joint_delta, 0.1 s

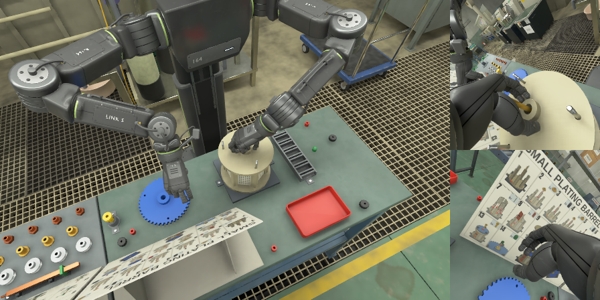R joints 112 65 -128 127 47 -63 88, 480 -268 153, 0 0 -100, 98 -22 0, 24, tips 12 21 104, 20 57 105, 6 58 105, -8 34 56, -18 33 50. L joints 91 22 -102 94 121 -52 -54, 431 -52 156, -1 0 -100, 40 92 0, 43, tips 12 -10 105, 20 -65 105, 5 -65 106, -8 -34 49, -18 -34 44. Torso joints 772. Base. Camera 837 -281 824, -53 21 -82, 44 90 -6

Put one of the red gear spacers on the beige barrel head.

R500500500500500500500499t500500500r500500500l500500500 L505502503504502497504501t501499500i500498500m500499500r500500503l500501505 B500500500
